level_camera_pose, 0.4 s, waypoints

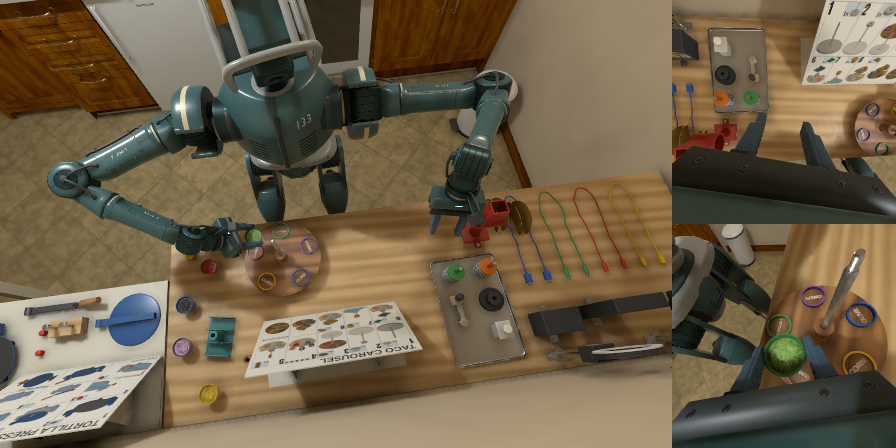R -271 978 345, 58 75 32, 49 0 -87, 53. L 248 779 286, -3 94 -33, -100 0 10, 48. Base. Camera 1920, -2 93 36, 100 2 0
R432745336558575532549500413053 L562695322497594467400500510048 B500500500

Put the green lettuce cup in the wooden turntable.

R435744340554574540559500420050
